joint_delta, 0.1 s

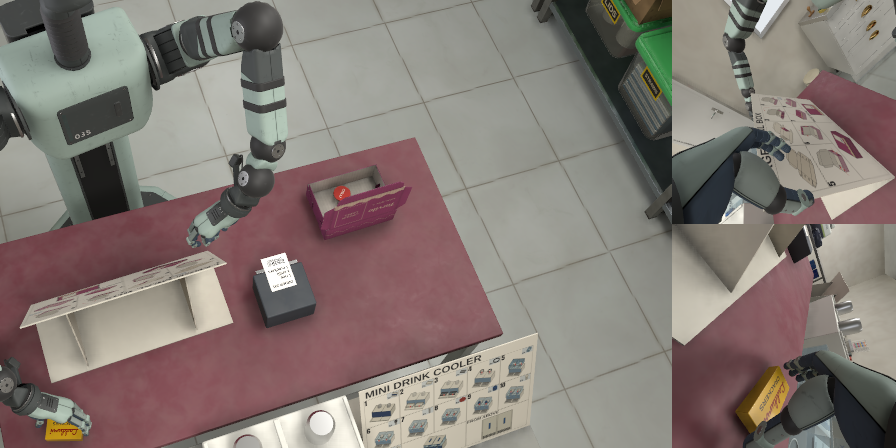R joints 89 48 37 75 -5 -14 -116, 560 -319 31, 27 -14 -95, 47 88 1, 81, tips 13 -11 103, 18 89 104, 3 89 105, -11 90 102. L joints 148 16 6 120 -23 -29 -83, 406 110 277, 0 0 -100, 1 100 0, 51, tips 13 -7 105, 20 -71 106, 5 -71 105, -8 -34 55. Torso joints 818. Base. Camera 1094 -181 1876, -33 30 -90, 50 86 11

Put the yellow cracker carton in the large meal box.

R467487505471478498503500t500500500i500500500r500500500 L500500500501500500500501t500500500i500500500m500500500r500500500 B500500500
